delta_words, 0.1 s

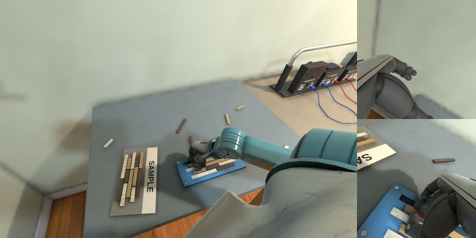R 57 559 319, -22 94 -25, -29 18 94, 1, tips 18 35 106, 19 57 108, 6 45 63. L -341 -24 169, 49 51 71, 86 -11 -51, 96, tips 15 12 123, 21 -106 124, 4 -106 125. Base. Head -41 44. Camera 1430, 0 70 71, 100 0 0

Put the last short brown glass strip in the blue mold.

R down 3 tipaway 0 close 1t500505498i501495497m500500500 L right 0 B500500500 E500500
